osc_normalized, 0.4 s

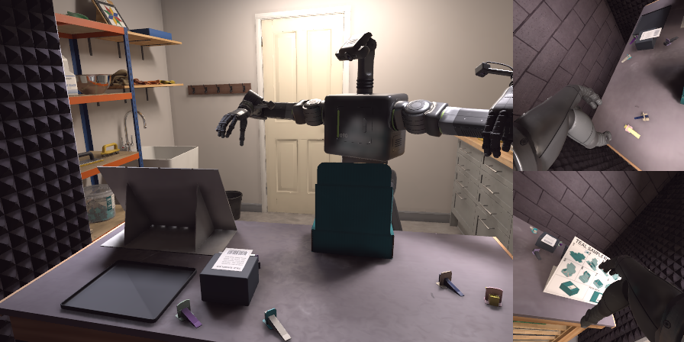R 425 -297 1204, 41 11 -91, 87 24 42, 96, tips 15 -12 123, 21 106 124, 4 106 126, -13 107 122, -28 104 102. L 400 551 1252, 0 0 -100, -99 14 0, 57, tips 15 -11 124, 24 -83 126, 7 -83 125, -10 -40 66, -21 -40 59. Base. Camera 1319 717 1414, -68 -69 -24, -70 71 -4

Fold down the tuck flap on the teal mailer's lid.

[-0.001, 0.003, 0.001, 0.000, 0.000, 0.000, -1.00, 0.000, 0.000, 0.000, 0.000, 0.000, 0.000, 0.000, 0.000, 0.000, 0.000, 0.000, 0.000, 0.000, 0.000, 0.000, -0.001, 0.003, -0.001, 0.000, 0.000, 0.000, -0.19, 0.000, 0.000, 0.000, 0.000, 0.000, 0.000, 0.000, 0.000, 0.000, 0.000, 0.000, 0.000, 0.000, 0.000, 0.000, -0.005, 0.145, 0.009]
